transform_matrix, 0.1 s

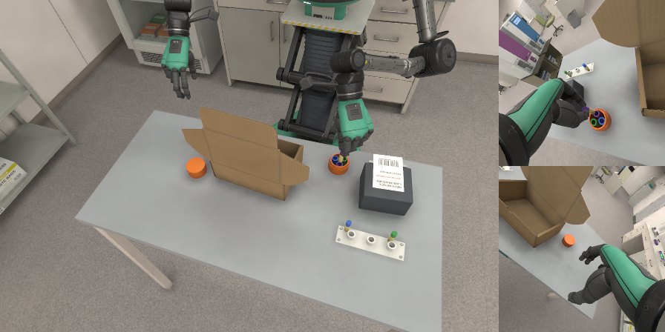R 485 -263 167, 0 0 -100, 97 25 0, 73, tips 15 2 125, 24 91 125, 6 91 125, -10 40 66, -22 39 59. L 506 215 98, 0 0 -100, -83 -55 0, 0, tips 15 -37 124, 16 -59 125, 6 -45 63, -10 -43 56, -22 -42 51. Base. Camera 1054 270 747, -50 -32 -80, -43 90 -9
right matrix: -0.251 0.968 0.000 0.485 0.968 0.251 -0.001 -0.263 0.000 -0.001 -1.000 0.167; gripper: 0.073; thumb: 0.015 0.002 0.125; index: 0.024 0.091 0.125; middle: 0.006 0.091 0.125; ring: -0.010 0.040 0.066; little: -0.022 0.039 0.059
left matrix: 0.554 -0.832 0.000 0.506 -0.832 -0.554 0.005 0.215 -0.004 -0.003 -1.000 0.098; gripper: 0.000; thumb: 0.015 -0.037 0.124; index: 0.016 -0.059 0.125; middle: 0.006 -0.045 0.063; ring: -0.010 -0.043 0.056; little: -0.022 -0.042 0.051
base: 0.000 0.000 0.000

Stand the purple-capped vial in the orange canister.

right matrix: -0.250 0.968 0.000 0.485 0.968 0.250 -0.001 -0.263 -0.001 0.000 -1.000 0.167; thumb: 0.015 0.003 0.125; little: -0.021 0.039 0.059
left matrix: 0.554 -0.833 -0.004 0.505 -0.833 -0.554 0.004 0.214 -0.006 0.001 -1.000 0.094; thumb: 0.016 -0.047 0.121; index: 0.018 -0.049 0.122; ring: -0.010 -0.043 0.055
